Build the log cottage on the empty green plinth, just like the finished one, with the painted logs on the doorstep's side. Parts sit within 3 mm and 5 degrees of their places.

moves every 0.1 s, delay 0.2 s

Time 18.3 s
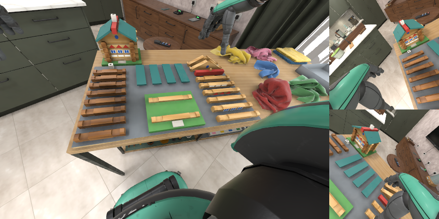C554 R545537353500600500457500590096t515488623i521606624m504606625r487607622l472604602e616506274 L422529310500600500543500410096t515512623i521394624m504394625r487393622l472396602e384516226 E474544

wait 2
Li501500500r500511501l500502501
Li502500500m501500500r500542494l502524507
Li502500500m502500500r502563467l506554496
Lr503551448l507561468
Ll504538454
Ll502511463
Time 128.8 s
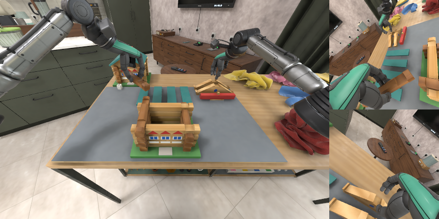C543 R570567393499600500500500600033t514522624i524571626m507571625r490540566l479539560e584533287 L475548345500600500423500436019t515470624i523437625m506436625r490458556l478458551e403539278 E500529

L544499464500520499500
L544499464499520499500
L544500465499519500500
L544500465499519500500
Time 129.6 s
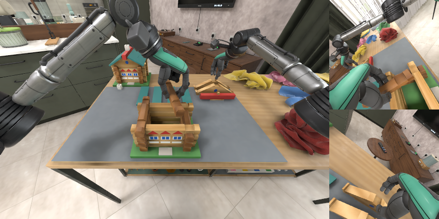C543 R570567393499600500500500600033t514522624i524571626m507571625r490540566l479539560e583533287 L510549316499600500401499485019t515471624i523437625m506436624r490457556l478458551e419540287 E500529

L514516488499510499500t503481494i499511496m500508497e507507501
L505511495t503480494i498512496
hold
hold
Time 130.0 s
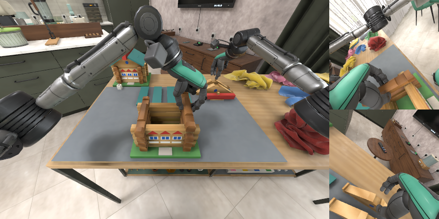C543 R570567393499600500500500600033t514522624i524571626m507571625r490540566l479539560e583533287 L518554311499600499400499500018t515470624i524437625m507436624r490457556l478458551e423543288 E500529

hold
R500506500 L500502500499498500500t503481494i499511496
R500513500 L501504500499497500500
R500518500499500500500 L501505500499497500500
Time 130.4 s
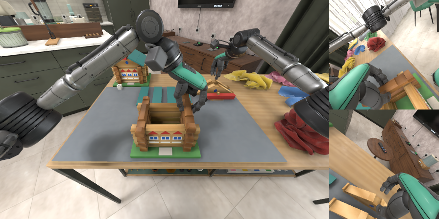C542 R570567393499600500500500600033t514522624i524571626m507571625r490540566l479539560e583533287 L518554311500600499400500499018t515470624i523437625m507436624r490457556l478458551e423543288 E500529

R500518500 L501505499499498500500t503482495m499507498
R500516499 L500506499
R501513499 L500507499
R500506500 L500507500
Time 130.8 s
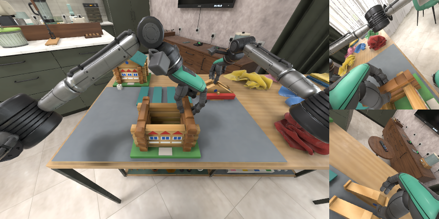C543 R570575393499600499500501600033t514522624i524571626m507571625r490540566l479539560e584537287 L518557311500600497400499496019t515471624i524437625m506436625r490457556l478458551e423544287 E500529

L500505500
L499503500
Lt503483495i498510497m500506498
R500500499
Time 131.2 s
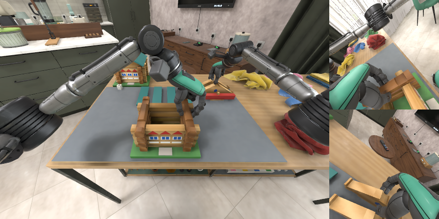C542 R570577393499600499500501600033t514522624i524571626m507571625r490540566l479539560e584538286 L518559311500600498400500496019t515471624i524437625m506436625r490457556l478458551e422546287 E500529

Lt503484495
Li499510497
Rt501505500i500494500m500495500 Lt501492498i500505499m500503499
R500500500 L500501500t500500501i500501500m500501500
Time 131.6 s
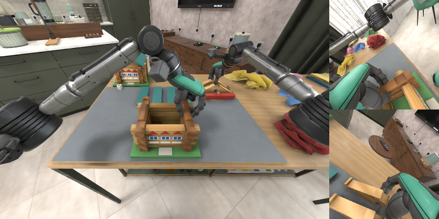C542 R570577393499600499500501600033t514522624i524571626m507571625r490540566l479539560e584538286 L518559311500600498400500496019t515471624i523437625m506436625r490457556l478458551e422546287 E500529

Rt500505500i500494500m500494500 Lt500501500i500499500m500499500
R500501500t500504500i500496500m500495500 Lt500501500i499498500m500498500
Rt500504500 L500500499t500501499i500498500m500497500
R500500500t501505499i500496499m499497499 L500498499t500502500i500497500m500497500
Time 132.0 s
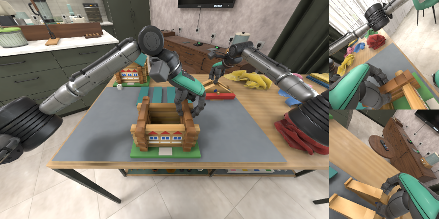C542 R570577393499600499500501600022t515527624i524564626m507565626r490540566l479539560e584538286 L518559311500600498400500496022t515473625i524435625m506435625r490457556l478458551e422546287 E500529

R500499500t502517495i499492497m499493496r500500498l500500498 L499492500t500508500i500492500m500492500r500502504l500501502
R500498500t502524492i498488496m499489495r500500497l501500497 L498483502t500513500i500487500m500487500r500501503l501502505
R500497500t502521493i498490497m500491496 L493476509t500514500i500486500m500486500r500502507l500501504
R500495499i498489497m500491497r500500497l501501497 L484473519i500490500m500491500r500500504
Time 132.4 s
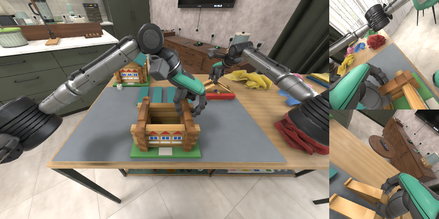C543 R570577393499600499500501600019t515529624i524563625m506563625r490540564l479539558e584538286 L517557311500600498400499496038t515480625i523427626m506426625r490458558l478460553e423544287 E500529

R500490499t502518494r500500497 L474479529500501500500r500500504l500500502
R499480500t502517495i499490497l500500498 L466491535r500500502
R497468498t501516495m499492497r500500497l500500498 L463504538501501500500r500500502
R493456494t501515496i499491497m499493497l500500498 L462513539r500500502l500500502
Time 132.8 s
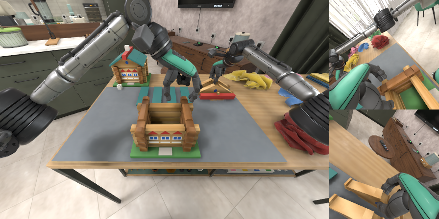C542 R570574393499600499500501600019t515529624i523563626m507563625r490540561l479540555e584537286 L510549319500600498400500497056t514489625i523418626m506417625r490459563l478460556e422541288 E500529

R486452486t501513496i499492497r500501497l500501498 L464517538r500500502
R476457476i499493498m500494498l500501498 L464519537r500501501
R467469466t501512497r500501498e522494489 L465521537501501500500r500501501l501500501e495501498
R462480461t502514496r500501498l500501499e522497488 L465521537
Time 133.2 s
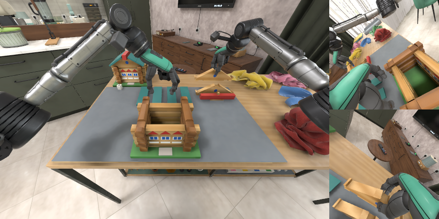C543 R566558390499600499500501600019t515529624i524562625m506563625r490541558l479540553e585532286 L495554335500600498400500497057t514489624i523417626m506417625r490459565l478460558e418542286 E500529

R459488458l500501499 L465521537l501501501
R457491457 L465522536501501501500
R457491457t501513497r499502499 L467524534
R457491458 L471525530
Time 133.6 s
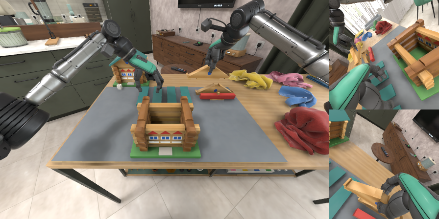C543 R551550374500600500500500600019t515529624i524563626m507563625r490542556l478541551e593530282 L481562350500600498400500498057t514489624i523417626m506417625r490460566l479461559e418542286 E500529

R457491458 L478524522
R457491457e496494502 L487522513
R457491457 L494516506
R457490457t502512497
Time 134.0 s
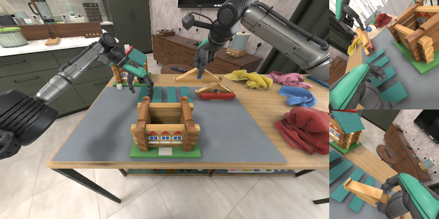C543 R534546358500600500500500600019t515529624i524563626m507563625r490543556l478541551e594531281 L470572361500600499400500499057t514489624i523417626m506417625r490460566l479461560e422542287 E500529

R457491457t502511497i499494498 L500501500501501500500
R458491458m499495498
R459491459t501511497 L500500500501500500500
R461492462e478487509
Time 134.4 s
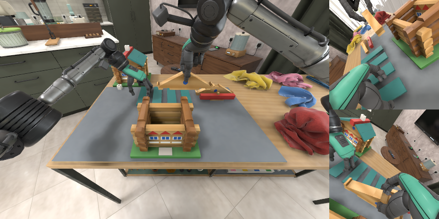C542 R515542339500600499500501600019t515528624i524563625m507563625r490543556l478541551e588528284 L470576362500600500400500500057t514489624i523417626m506417625r490460566l479461560e423543288 E500529

R467496468e484481505
R477503477t501513497i499493498m500495498e491485502
R488506487
R495504494 L501499500
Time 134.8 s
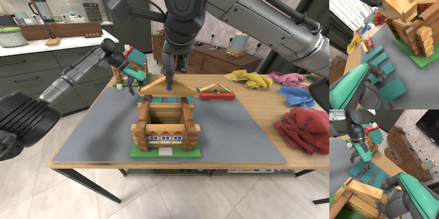C543 R502541326500600500500500600019t515528624i524563625m506563625r490543556l478541551e582521287 L470576362500600500400500499057t514489624i523417626m506417625r490460566l479461560e423543288 E500529

hold
hold
hold
R500506501500500499500t501512497
R500512501499501498500
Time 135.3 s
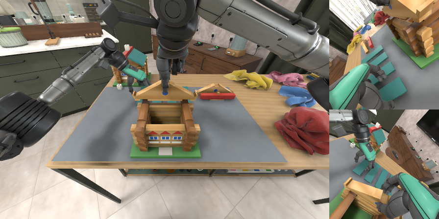C543 R500542324500600499500501600019t515529624i524563625m506563625r490543556l478541551e581521287 L470576362500600500400500499057t514489624i523417626m506417625r490460566l479461560e423543288 E500529

R500513501
R500509500
R500507500
R500505499
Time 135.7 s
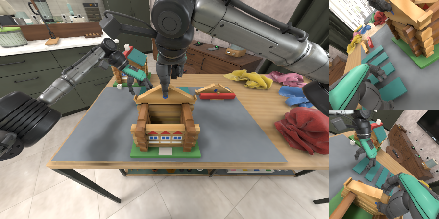C543 R500547325502600498501502600019t515528624i524563625m506563625r490543556l478541551e580523287 L470576362500600500400500499057t514489624i523417626m506417625r490460566l479461560e423543287 E500529

hold
hold
R500500500
hold
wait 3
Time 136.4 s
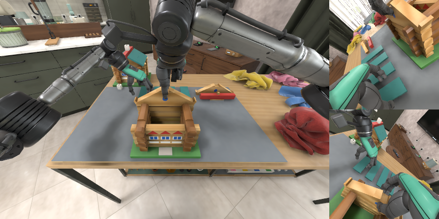C543 R500548325502600498501502600020t515528625i524563626m506563625r490543556l478541551e581524287 L470576362500600500400500499057t514489624i523417626m506417625r490460566l479461560e423543288 E500529

hold
R500500499
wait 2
R500501500t501508498i499495499m500496499
Rt500503500i500498500m500499500
Rt500499500i500501500m500501500
Rt500499500i500501500m500501500
R500500500t500498500i500502500m500502500
R500496500t500498500i500503500m500503500
R500487499t500495500i500506500m500506500r500499501l500499501
R500477500t500496500r500499502l501498503e497486499
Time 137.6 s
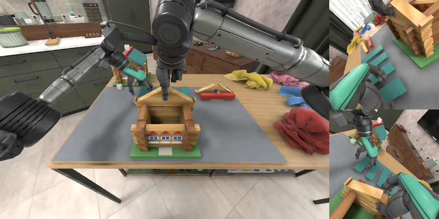C543 R500549325502600498501502600023t515526625i524564626m506565626r490543556l478541551e581524287 L470576362500600500400500499057t514489624i523417626m506417625r490460566l479461560e423543288 E500529

R500465501t500498500r500498506l501498505e497472496
R503456503r500499504l501499503e498469494
R512458510r501497504l500500502e502475493
R522468518r500499505l500500502
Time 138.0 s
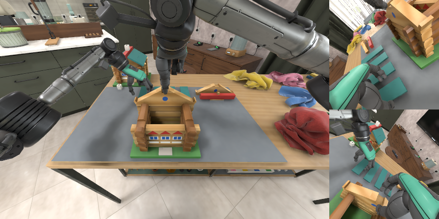C543 R500540325502600498501502600033t515522625i524570626m506570626r490542558l478540554e580519287 L470576362500600500400500499057t514489624i523417626m506417625r490460566l479461560e423543288 E500529

R532491526
R538509531r500501503
R541522532l501500502
R541523531501500501500i499500500
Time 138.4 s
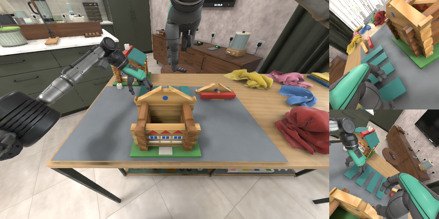C543 R508527331501600498501502600033t515522625i524570626m506571626r490540565l478539557e583512284 L470575362500600500400500499057t514489624i523417626m506417625r490460566l479461560e423543287 E500529

R540523531
R540523531l500500501
R540523532
R540522532
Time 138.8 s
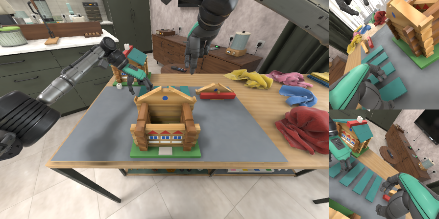C543 R526538345500600498501502600033t515522625i523570626m506571626r490540566l479539559e595522280 L470575362500600500400500499057t514489624i523417626m506417625r490460566l479461560e423543287 E500529

R540522531
R540523531
R540523531
R540522532501499500500
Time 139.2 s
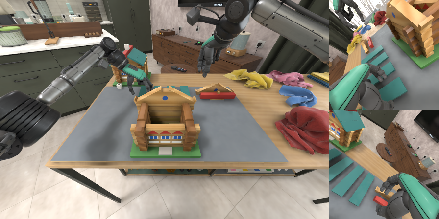C543 R541546357500600498501502600033t515522625i523570626m506571626r490540566l479539559e599526278 L470575362500600500400500499057t514489624i523417626m506417625r490460566l479461560e423543287 E500529

R540522532
R540523531
R535526527
R529527523e497507501
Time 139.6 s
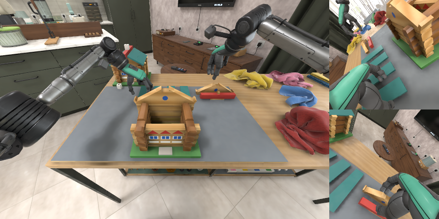C543 R557555370500600498500502600033t515522625i523570626m506571626r490540566l479539559e600531277 L470575362500600500400500499057t514489624i523417626m506417625r490460566l479461560e423543287 E500529

R519524516501500501500
R510519508
R503513502
hold
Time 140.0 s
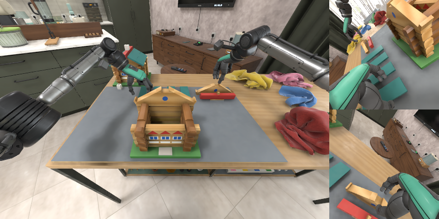C543 R569566380500600499500501600033t515522625i523570626m506571626r490540566l479539559e599534278 L470575362500600500400500499057t514489624i523417626m506417625r490460566l479461560e423543287 E500529

R500500500
hold
hold
hold
hold
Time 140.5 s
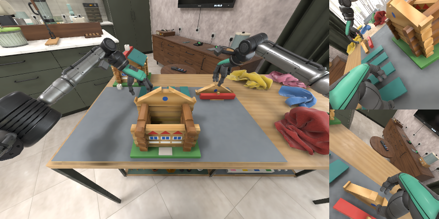C543 R570569380499600499500501600033t515522625i523570626m506571626r490540566l479539559e599536278 L470576362500600500400500499057t514489624i523417626m506417625r490460566l479461560e423543288 E500529

hold
R499498500
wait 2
R500500499
hold
R501504500
R501511502
R500517502500501500500
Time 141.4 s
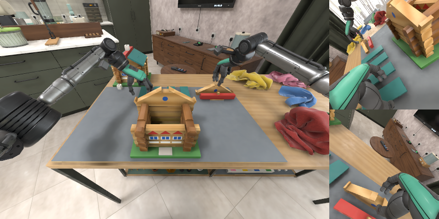C543 R570569380499600499500501600033t515522625i523570626m506571626r490540566l479539559e599536278 L470576362500600500400500499057t514489624i523417626m506417625r490460566l479461560e423543288 E500529

R500517501
R500513500
hold
hold
